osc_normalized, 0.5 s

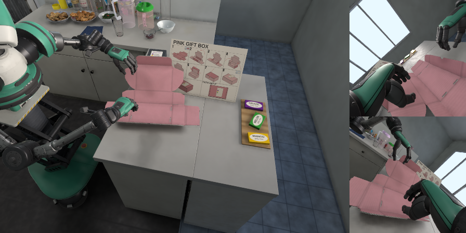R 598 12 948, 7 40 -91, 15 90 41, 17, tips 14 31 124, 21 63 125, 4 64 125, -12 59 122, -28 62 109. L 528 229 993, 34 -4 -94, -93 13 -34, 40, tips 15 -19 124, 21 -74 125, 4 -74 125, -13 -75 122, -28 -77 109. Base. Camera 933 -572 1672, -12 63 -76, 98 21 2

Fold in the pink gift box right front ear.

[-0.108, -0.410, 0.062, -0.022, 0.018, -0.537, 0.17, 0.001, -0.035, 0.000, 0.000, 0.028, -0.001, -0.001, 0.025, 0.001, 0.000, 0.057, 0.000, 0.000, 0.039, 0.002, 0.000, 0.000, 0.000, 0.000, 0.000, 0.000, 0.16, 0.000, 0.000, 0.000, 0.000, 0.000, 0.000, 0.000, 0.000, 0.000, 0.000, 0.000, 0.000, 0.000, 0.000, 0.000, 0.000, 0.000, 0.000]
